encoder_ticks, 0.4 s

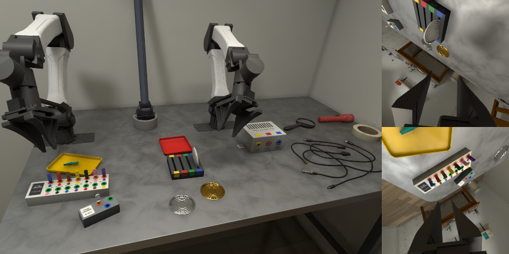R joints -9 -28 128 43 76 12, 319 -289 136, 60 16 -78, 17 93 32, 26. L joints 4 -34 139 30 72 21, 315 217 129, 66 -34 -67, 1 89 -45, 58. Camera 940 -115 515, -83 28 -48, 29 96 6
1947,1735,3507,2540,2907,2182,26,2091,1657,3625,2392,2873,2283,58

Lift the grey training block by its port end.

1986,1775,3449,2579,2845,1984,26,2280,1860,3474,2366,2872,2174,58
